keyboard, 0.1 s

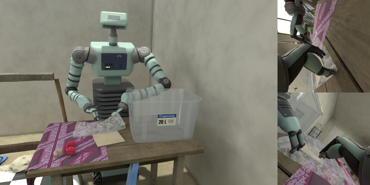R -238 452 1049, 42 77 -49, 29 -62 -73, 0, tips 11 36 105, 14 45 106, 5 38 53. L -133 496 1087, 16 86 -49, 93 5 38, 52, tips 12 -7 105, 17 -72 105, 4 -71 105. Camera 1109, 0 24 97, 100 -2 0

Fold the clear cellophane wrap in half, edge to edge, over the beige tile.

R> f3
